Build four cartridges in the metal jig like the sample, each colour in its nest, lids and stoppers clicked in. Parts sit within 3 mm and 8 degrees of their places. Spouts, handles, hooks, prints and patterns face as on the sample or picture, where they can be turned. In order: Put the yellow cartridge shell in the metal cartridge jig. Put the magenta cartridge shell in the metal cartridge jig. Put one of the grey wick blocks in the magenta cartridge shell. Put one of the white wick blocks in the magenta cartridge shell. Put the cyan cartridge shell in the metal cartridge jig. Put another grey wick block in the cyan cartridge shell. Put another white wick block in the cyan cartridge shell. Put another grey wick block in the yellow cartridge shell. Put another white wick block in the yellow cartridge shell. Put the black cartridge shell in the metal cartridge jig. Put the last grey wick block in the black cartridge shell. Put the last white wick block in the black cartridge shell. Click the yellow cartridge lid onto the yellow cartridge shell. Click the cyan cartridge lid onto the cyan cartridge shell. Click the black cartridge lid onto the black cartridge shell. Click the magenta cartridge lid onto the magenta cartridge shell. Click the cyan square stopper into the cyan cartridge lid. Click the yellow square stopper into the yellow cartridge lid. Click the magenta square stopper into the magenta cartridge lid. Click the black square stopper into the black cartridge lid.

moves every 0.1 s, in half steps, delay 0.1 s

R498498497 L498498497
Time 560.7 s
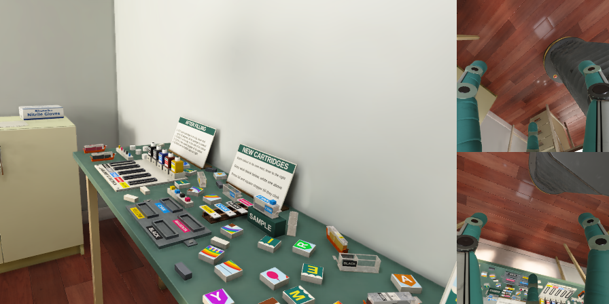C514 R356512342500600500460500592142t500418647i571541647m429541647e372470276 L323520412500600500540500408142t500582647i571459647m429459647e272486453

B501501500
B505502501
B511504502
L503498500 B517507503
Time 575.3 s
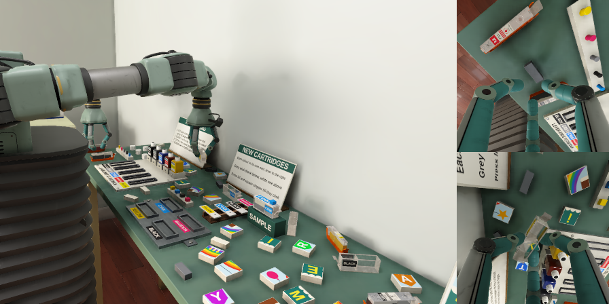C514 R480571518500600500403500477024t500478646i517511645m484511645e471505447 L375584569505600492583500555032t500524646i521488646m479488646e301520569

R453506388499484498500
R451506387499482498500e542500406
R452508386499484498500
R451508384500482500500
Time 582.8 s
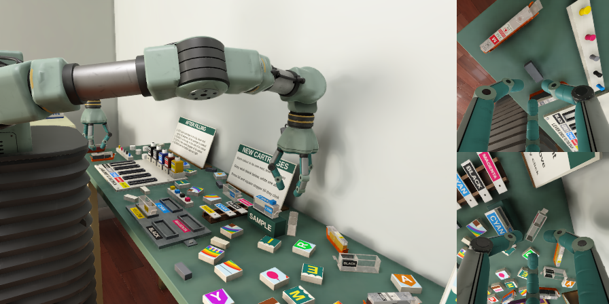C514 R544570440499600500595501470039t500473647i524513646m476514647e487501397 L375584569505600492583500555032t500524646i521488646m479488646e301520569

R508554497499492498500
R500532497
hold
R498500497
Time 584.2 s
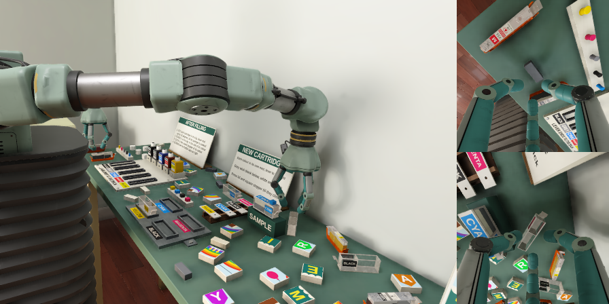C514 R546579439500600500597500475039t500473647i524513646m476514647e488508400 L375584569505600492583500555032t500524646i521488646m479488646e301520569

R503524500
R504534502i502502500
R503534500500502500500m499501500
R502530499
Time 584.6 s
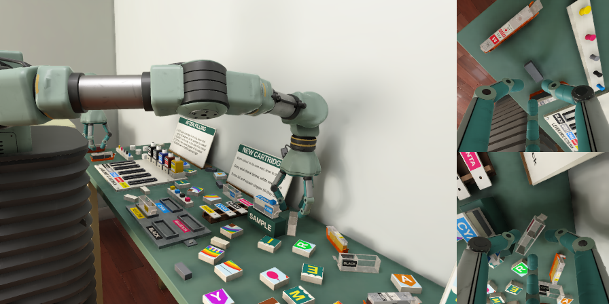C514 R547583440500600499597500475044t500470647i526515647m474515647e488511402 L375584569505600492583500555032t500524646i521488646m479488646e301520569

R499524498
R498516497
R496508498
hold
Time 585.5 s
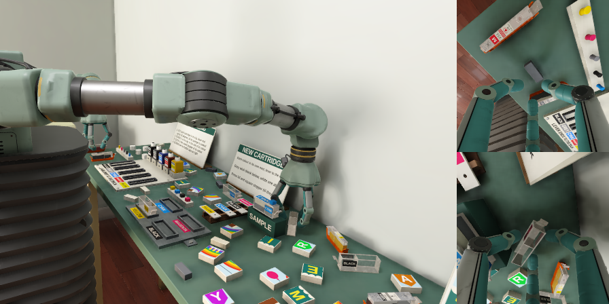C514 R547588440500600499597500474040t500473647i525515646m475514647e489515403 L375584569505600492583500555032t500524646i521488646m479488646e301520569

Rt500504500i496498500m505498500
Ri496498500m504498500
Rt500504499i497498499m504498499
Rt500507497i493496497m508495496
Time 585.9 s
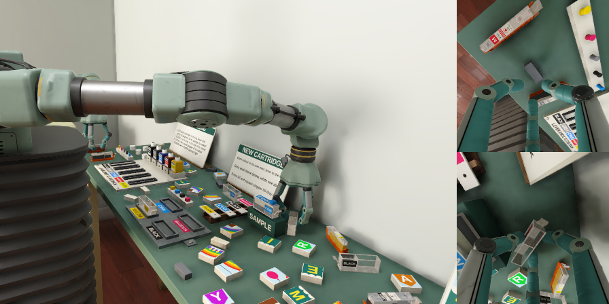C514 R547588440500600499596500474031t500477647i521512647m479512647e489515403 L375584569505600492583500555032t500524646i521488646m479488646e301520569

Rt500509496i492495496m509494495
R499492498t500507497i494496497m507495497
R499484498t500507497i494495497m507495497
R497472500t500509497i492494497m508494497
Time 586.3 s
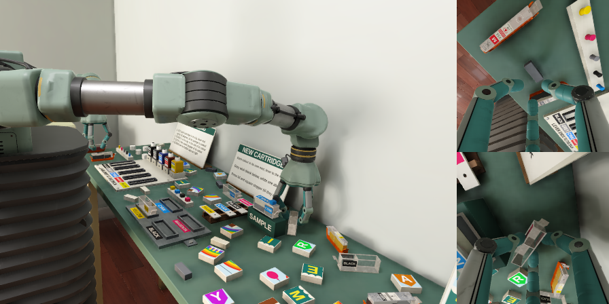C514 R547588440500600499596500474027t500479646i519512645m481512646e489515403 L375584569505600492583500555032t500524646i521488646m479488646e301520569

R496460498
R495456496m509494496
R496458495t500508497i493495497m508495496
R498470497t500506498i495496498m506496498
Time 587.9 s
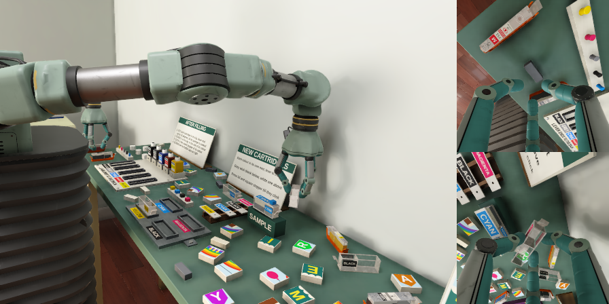C514 R546568440500600500595500470027t500479647i519512646m481512646e488503401 L375584569505600492583500555032t500524646i521488646m479488646e301520569

R457480490501542502500t500502499i500499500
R454498492501544502500i500499500m500499500
R454502492501546502500t500502499
R452502493500544500500
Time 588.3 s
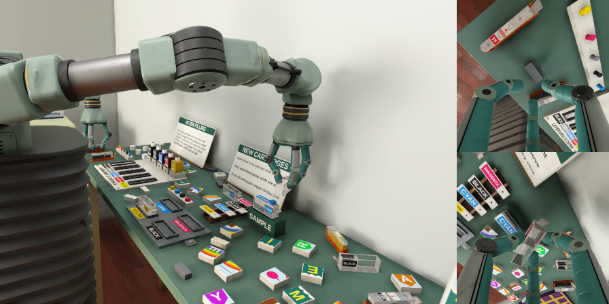C514 R539564439500600500585500448029t500478647i519512646m481512646e487497393 L375584569505600492583500555032t500524646i521488646m479488646e301520569

R454502492500546500500t500503499i499498499m502498499
R452502493500546500500
R454502492501546502500
R454502492501544502500
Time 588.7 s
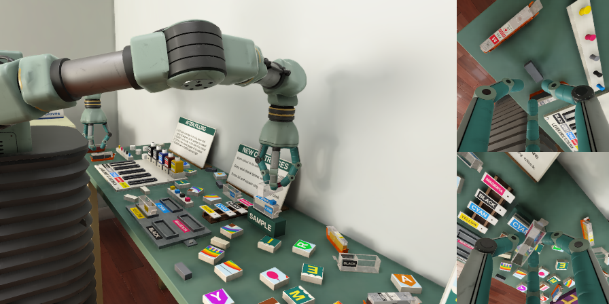C514 R531565438500600500567500426028t500478647i519512646m481512646e486496385 L375584569505600492583500555032t500524646i521488646m479488646e301520569

R455502494501544502500t500504499i498498500m502497499e494494475
R455502494500546500500t500504498i498498499
R455502494500546500500m503497499
R454502492500546500500t500503499i499498499m502498499
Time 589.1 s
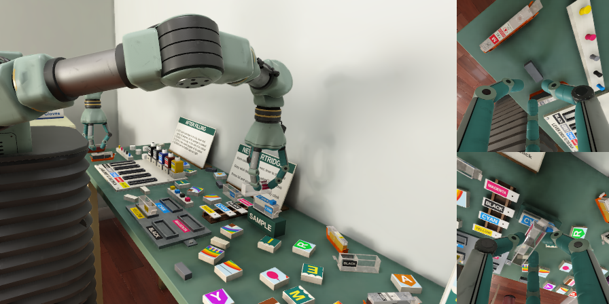C514 R523566437500600500544501410028t500479647i519512646m481512646e485495379 L375584569505600492583500555032t500524646i521488646m479488646e301520569

R454502492500546500500
R454502492500546500500t500505498i497497498m504497498
R454502492500546500500
R454502492501544502500i497497499
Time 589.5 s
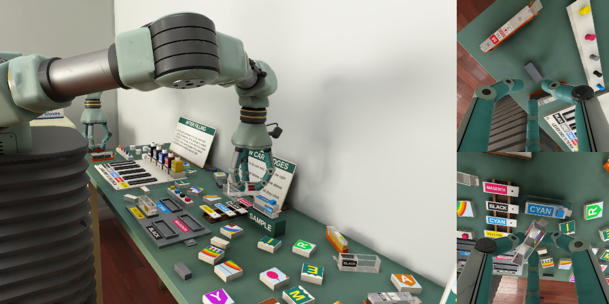C514 R515566436500600500517500401027t500479647i519512645m482512646e484495374 L375583569505600492583500555032t500524646i521488646m479488646e301520569

R454502492501544502500t500506498i497497499m504496498
R455502494500546500500t500507497i495496498m506495497
R455502494500546500500i494496498
R454502495500546500500t500507498i495496498m505495498
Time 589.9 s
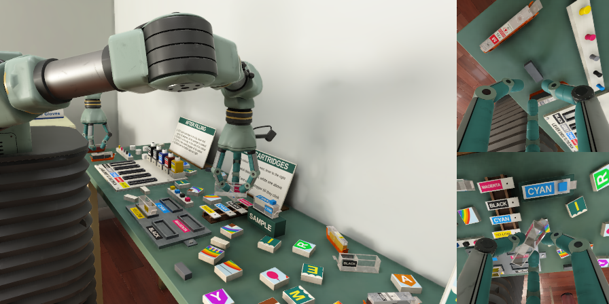C514 R507567435500600501488501401026t500479646i518512645m482512646e483496369 L375583569505600492583500555032t500524646i521488646m479488646e301520569

R454502492501544502500t500506498
R454502492500546500500
R454502492500546500500t500505498i498497499m503496498
R455502494500546500500t500504499i499498500m502497499
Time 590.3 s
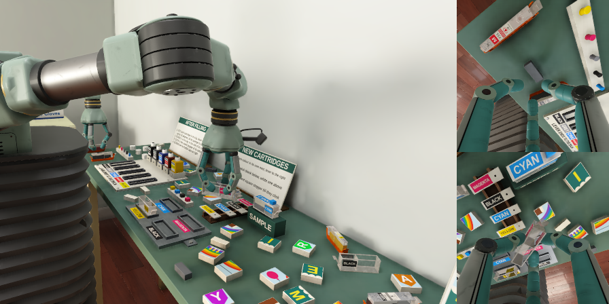C514 R499568434501600501461501408026t500479647i518512646m482512646e482497366 L375584569505600492583500555032t500524646i521488646m479488646e301520569

R455502494501544502500t500503499i500498500m501498500
R455502494501544502500i500499500m500498500
R454502492500544500500t500503499i500499500m500499500
R454502492500546500500t500502499i501499500
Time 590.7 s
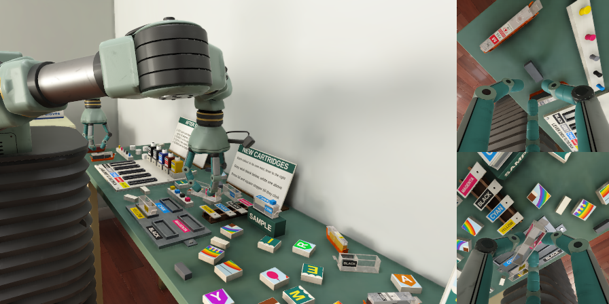C514 R491569433501600501437501422028t500479647i519512646m482512646e481498364 L375584569505600492583500555032t500524646i521488646m479488646e301520569

R457514492500542500500
R462536493500538500500i501499500m500499500e504518502
R472554496498526501500e509526508
R485558496498516501500t500502500e509526508
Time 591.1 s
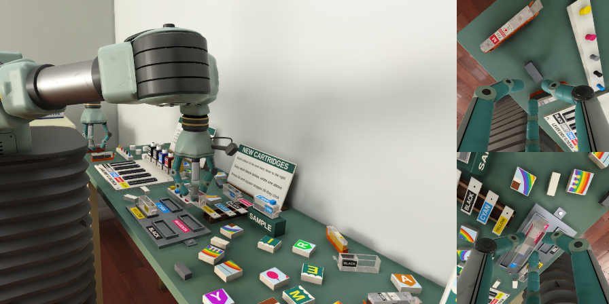C514 R483573432501600501419501441028t500478647i519512646m481512646e481501362 L375584569505600492583500555032t500524646i521488646m479488646e301520569

R493544498
R499524498i501500500
Rm499499500
R499498498
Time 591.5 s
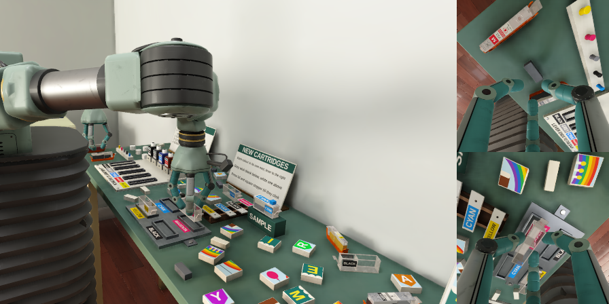C514 R482580432500600500417500444029t500478647i520513646m481512647e482504363 L375584569505600492583500555032t500524646i521488646m479488646e302520569

R499498498502500499500t500501499
Ri501499500
hold
Rt500502499
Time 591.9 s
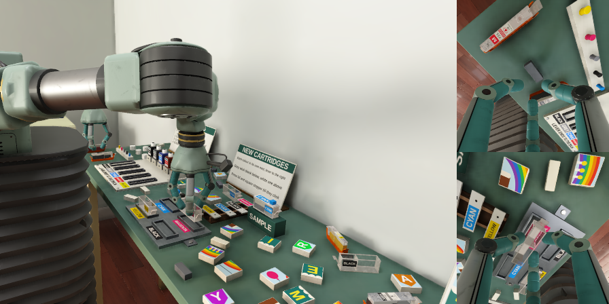C514 R482581432501600500417501444029t500478647i520513646m481513647e482505363 L375584569505600492583500555032t500524646i521488646m479488646e301520569

Ri500499500m500498499
Rt500503499i499498499m501498499
R500496497t500504499i498498499m502498499
Ri497497499m503497499
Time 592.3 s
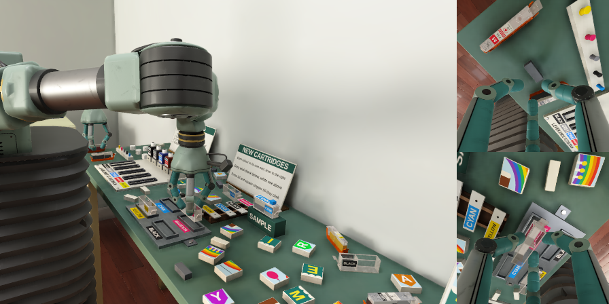C514 R482580432501600500417501444028t500478647i519512646m481512646e482505363 L375584569505600492583500555032t500524646i521488646m479488646e301520569

Rt500505498m504496498
Rm503497499
Rt500504498i499498499m501498499
Rt500503499i500499500m500498500
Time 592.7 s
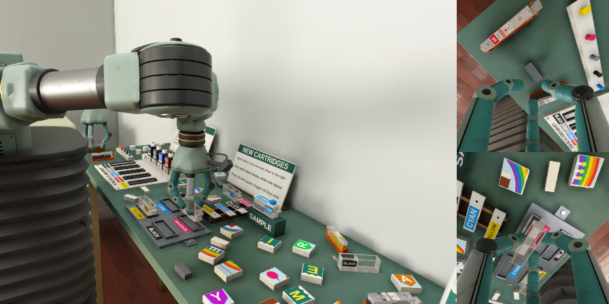C514 R482580432501600500417501444027t500479647i519512646m482512646e482505363 L375584569505600492583500555032t500524646i521488646m479488646e301520569

R499500498t500502499m499498500
R500512500t500503499m501498499
R500522500499500498500i499498499
R500524500
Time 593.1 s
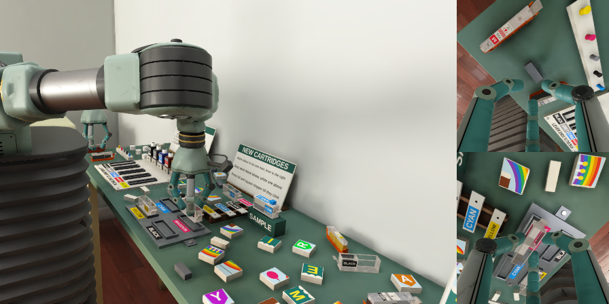C514 R483582432501600500417501444028t500478647i519512646m482512646e482505363 L375584569505600492583500555032t500524646i521488646m479488646e301520569

R499520498
R499514498t500505498i498497499m502497499
R498512497i497496499m503496499
R499508498t500506498m504496498
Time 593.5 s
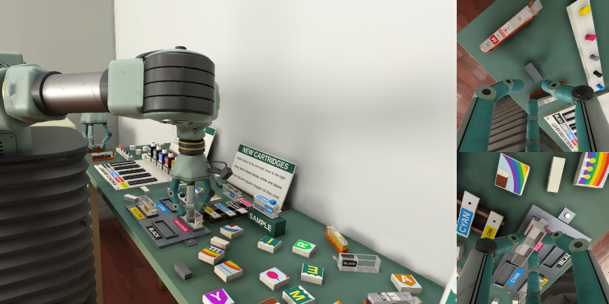C514 R483586432502600500417501444027t500479647i518512646m482512646e483507365 L375584569505600492583500555032t500524646i521488646m479488646e301520569

hold
Ri497497499m503497499
Rt500504499i498498499m502497500
Ri499498499m501498500
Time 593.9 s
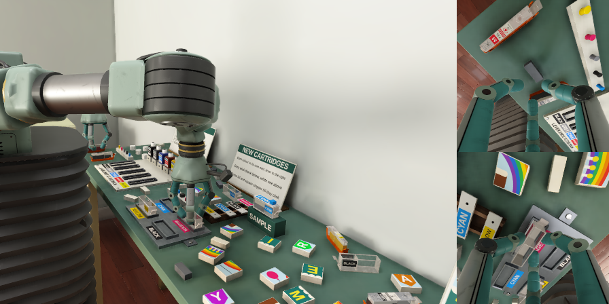C514 R483586432502600500417501444026t500479647i518512646m482512646e483508365 L375584569505600492583500555032t500524646i521488646m479488646e301520569

Rt500502499i500499499m500498499
Rt500501500i500499500m500499500
Rt500499500i501500500m499500500
Rt500498500i502501500m498501500
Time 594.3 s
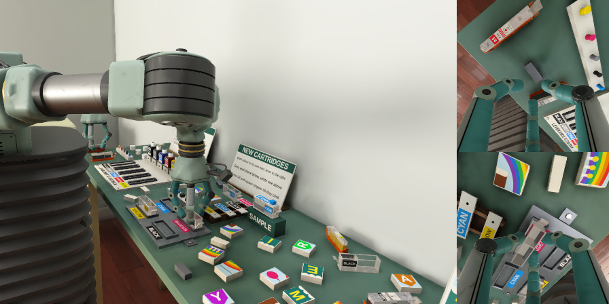C514 R483586432502600500417501444028t500478647i519512646m482512646e483508365 L375584569505600492583500555032t500524646i521488646m479488646e301520569

Rt500497500i503502500m497502500
Rt500496499i504502500m496502500
Rt500494499i505502500m494502500
Rt500495500
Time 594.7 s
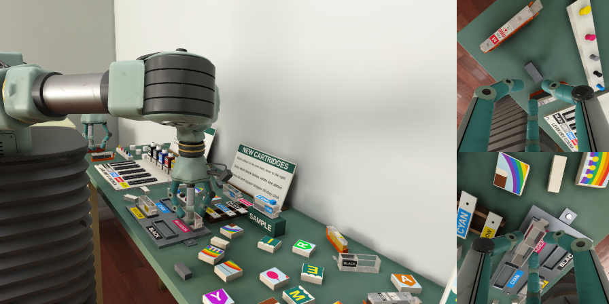C514 R483586432502600500417501444037t500473646i523514646m478514646e483508365 L375584569505600492583500555032t500524646i521488646m479488646e301520569

hold
hold
R498494497i501500501m499500501
R498476497
R498458491t500502500i499499501m501499501
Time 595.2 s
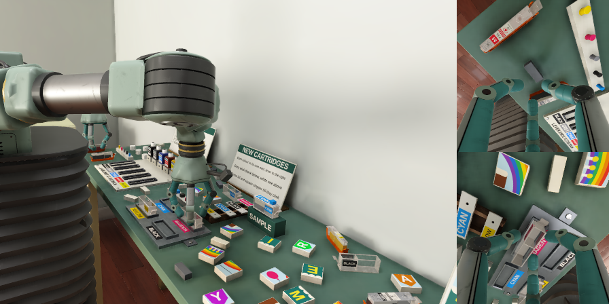C514 R483586432502600500417501444043t500470647i525515646m475515646e483508365 L375584569505600492583500555032t500524646i521488646m479488646e301520569

R500458460500498500500t500505499i496497499m504498499
R498470421500494500500t500501500i499499500m501499500
R497486390500492503500t500501500m501500500
R498494377500492503500t500499500
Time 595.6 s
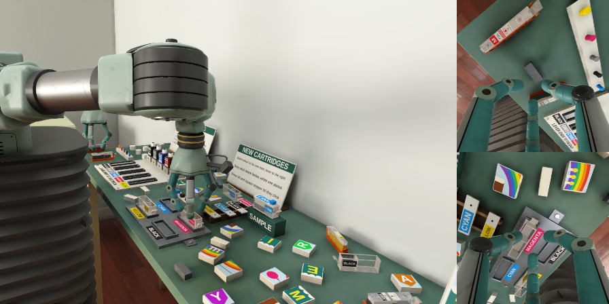C514 R483580426502600500418501443038t500473646i523513646m476514646e480505357 L375584569505600492583500555032t500524646i521488646m479488646e301520569

R498498374500492503500
R498500374500492500500
R497500380500492500500
R499502391498492501500
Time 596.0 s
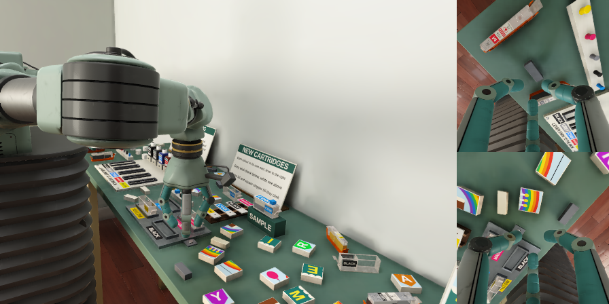C514 R482580401501600500421501439039t500472646i524514647m476514647e463513331 L375583569505600492583500555032t500524646i521488646m479488646e302520569

R498514421
R498524451
R499522478
hold
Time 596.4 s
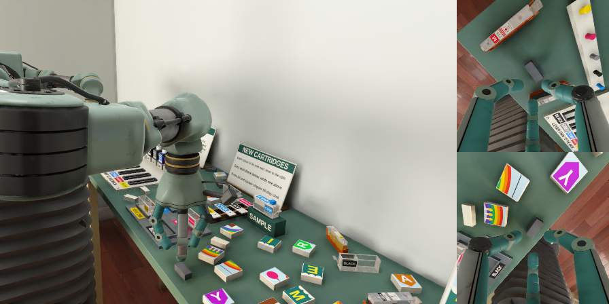C514 R482582388500600500423500436039t500472646i524514647m476514647e455518324 L375583568505600492583500555032t500524646i521488646m479488646e302520569

hold
hold
hold
hold
R499516498500506500500
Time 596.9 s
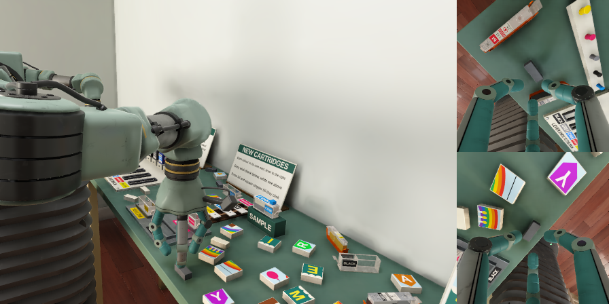C514 R482583388500600500423500436039t500472646i524514647m476514647e455518323 L375583569505600492583500555032t500524646i521488646m479488646e302520569

R499532496502510499500
R499542496500510500500
R499538496502508499500
R499526498
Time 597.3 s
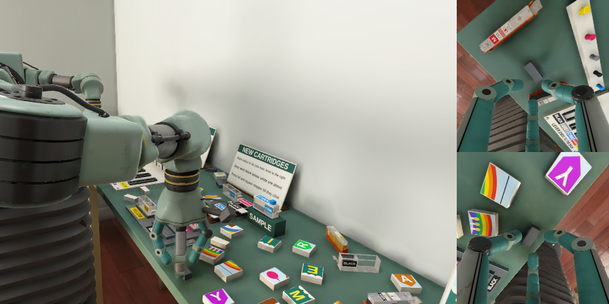C514 R482589387500600500420500440039t500472646i524514647m476514647e455519323 L375583569505600492583500555032t500524646i521488646m479488646e302520569

hold
R500502500500500500500
hold
Rt500504500i496498500m504497500
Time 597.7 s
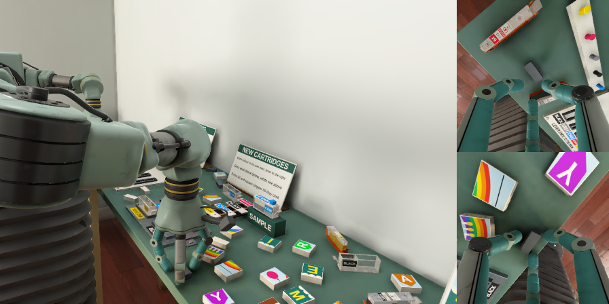C514 R483592387500600500419500441039t500472646i524514647m476514647e455519324 L375583569505600492583500555032t500524646i521488646m479488646e302520569

Rt500505500i495497500
Rm505497500
Rt500505500i495497500m504497500
Rt500503499i496498498m504497498
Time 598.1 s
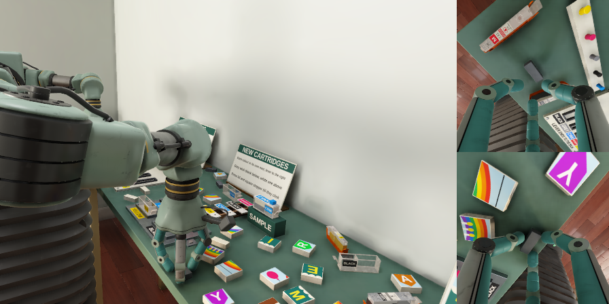C514 R483592387500600500419500441029t500477646i520511647m480511647e455519324 L375583569505600492583500555032t500524646i521488646m479488646e302520569

Rt500503499i495497498m505497498
R499496498t500503499m505497498
R497482500m503498499
R497466500
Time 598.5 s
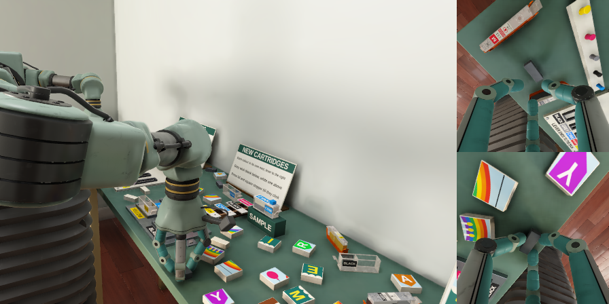C514 R483592387500600500419500441021t500480646i515509645m485509645e455519324 L375583569505600492583500555032t500524646i521488646m479488646e302520569

R497454500t500503499m500499500
R499452498
R499466498i499498500
Rm500498500
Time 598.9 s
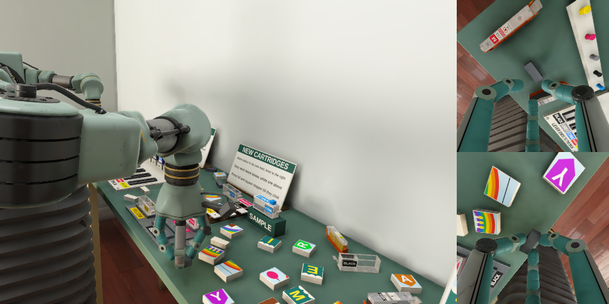C514 R482584387500600500419500441021t500480646i515510645m485509645e454519323 L375583569505600492583500555032t500524646i521488646m479488646e302520569

hold
hold
R498482507
R497470520
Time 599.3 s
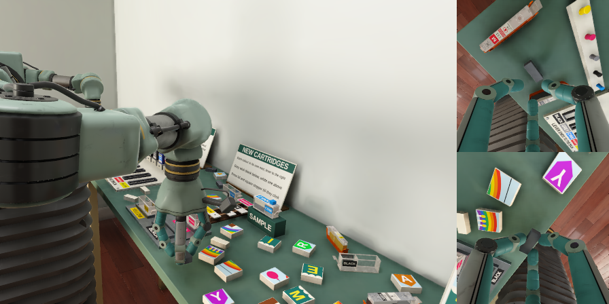C514 R483584387500600500419500441021t500480646i515509646m485509646e454518323 L375583569505600492583500555032t500524646i521488646m479488646e302520569

R495470554
R493486588
R491496614
R491500624500502500500
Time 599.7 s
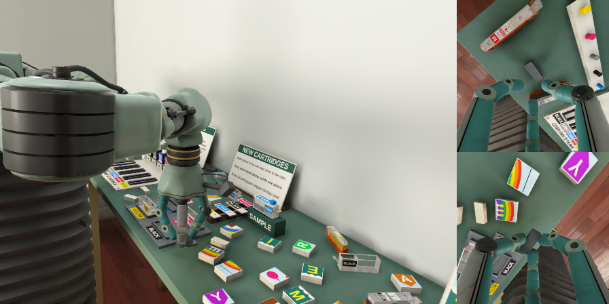C514 R482580398500600500419500441021t500480646i515509646m485509646e461515329 L375583568505600492583500555032t500524646i521488646m479488646e302520569

R489500626500502500500
R488500624500502500500
R489500618t500504499i500497500e565476626
R490498610e552480616
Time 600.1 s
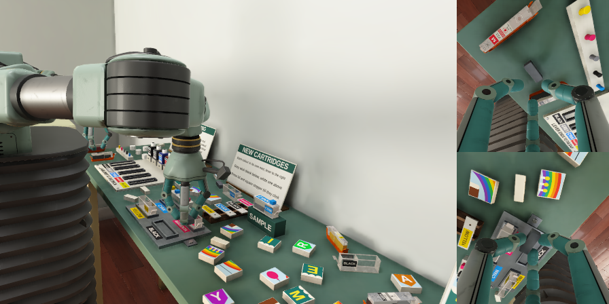C514 R480580421500600499418499442021t500480646i515509646m485509646e476509349 L375584569505600492583500555032t500524646i521488646m479488646e302520569

R493498590e537490597
R495498566t500503499i500498499
R496500535500502500500t500502499i499499499m501499499
Ri500500499m501500500
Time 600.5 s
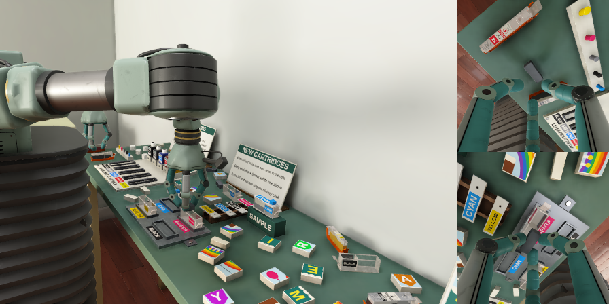C514 R479580437500600499418499442021t500480646i515509646m485509646e484506367 L375584569505600492583500555032t500524646i521488646m479488646e302520569

Rt500501499i501500500m500499500
Rt500502499i500499500m500499500
Rt500503499i499498499m501497499
Ri498498499m502498499
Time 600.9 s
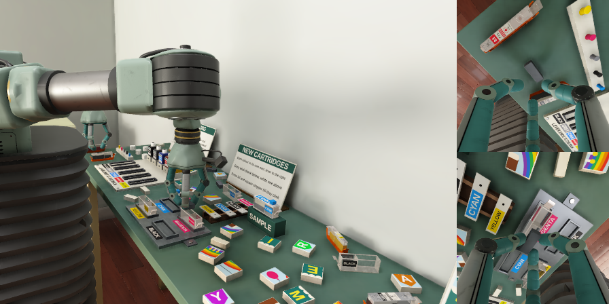C514 R479580438500600499418499443021t500480646i515510646m485509646e485506370 L375584569505600492583500555032t500524646i521488646m479488646e301520569

R500504497502502499500
R500510497503502498500
R499514496
R499514496
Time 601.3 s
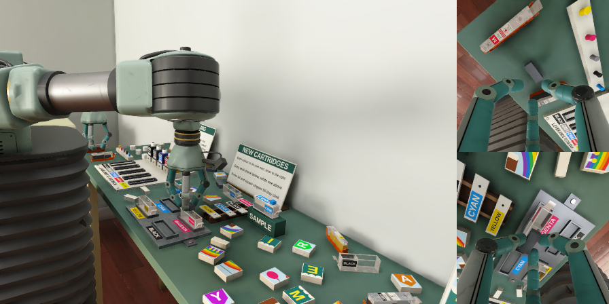C514 R479582437501600500417500444020t500480646i514509645m486509646e485507369 L375584569505600492583500555032t500524646i521488646m479488646e301520569

R499508498
hold
Rt500501500i500499500m500499500
Rt500499500i501500500m499500500
